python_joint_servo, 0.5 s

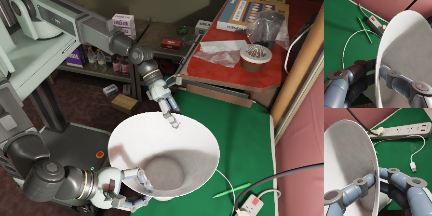R joints 32 85 132 49 -65 62, 683 -363 202, 67 39 -63, -5 -82 -57, 0, tips 0 -12 144, 12 3 144, -12 3 144. L joints -19 85 112 24 -38 106, 700 -123 203, 61 -48 -63, -5 -82 57, 0, tips 0 9 145, 12 -6 146, -12 -4 145. Torso joints 612. Camera 793 -595 769, -20 67 -72, 96 28 0
right.servo_j([0.551, 1.488, 0.132, 0.855, -1.143, 1.081])
right.gripper.move(0.000)
right.move_thumb(0.000, -0.012, 0.144)
right.move_index(0.012, 0.003, 0.144)
right.move_middle(-0.012, 0.003, 0.144)
left.servo_j([-0.336, 1.487, 0.112, 0.421, -0.666, 1.851])
left.gripper.move(0.000)
left.move_thumb(0.000, 0.009, 0.145)
left.move_index(0.012, -0.006, 0.146)
left.move_middle(-0.012, -0.004, 0.145)
torso.move(0.612)

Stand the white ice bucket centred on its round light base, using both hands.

right.servo_j([0.558, 1.451, 0.135, 0.868, -1.122, 1.043])
right.move_thumb(0.000, 0.008, 0.133)
right.move_index(0.012, -0.011, 0.137)
right.move_middle(-0.012, -0.009, 0.137)
left.servo_j([-0.341, 1.446, 0.114, 0.438, -0.625, 1.829])
left.move_thumb(0.000, -0.013, 0.132)
left.move_index(0.012, 0.011, 0.137)
left.move_middle(-0.012, 0.011, 0.137)
